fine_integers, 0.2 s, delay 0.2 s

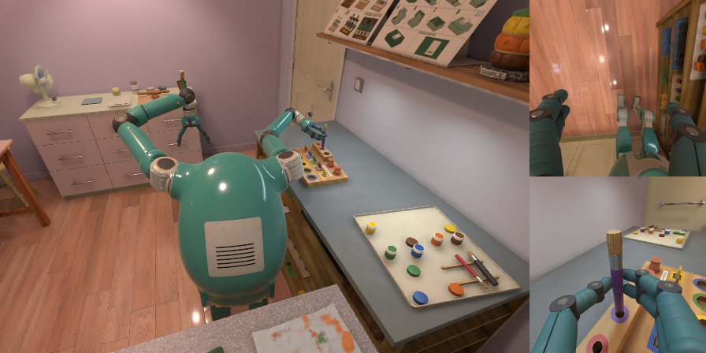R 490 -520 142, -73 -63 -27, -65 76 1, 10, tips 0 -15 145, 12 12 146, -12 13 146. L 494 164 149, 0 0 -100, 0 -100 0, 126, tips 0 75 145, 12 -74 147, -12 -74 147. Base. Camera -797 2 796, 81 -13 -56, -15 -99 1
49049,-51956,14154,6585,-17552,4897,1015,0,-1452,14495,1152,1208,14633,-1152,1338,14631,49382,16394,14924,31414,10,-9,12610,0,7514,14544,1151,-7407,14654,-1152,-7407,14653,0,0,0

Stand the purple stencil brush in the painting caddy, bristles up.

48972,-51998,12501,6630,-17727,4875,0,0,-803,14264,1152,553,14369,-1151,783,14433,49383,16388,14915,31415,10,-12,12610,0,7515,14544,1152,-7409,14653,-1151,-7409,14653,-2,-11,-4
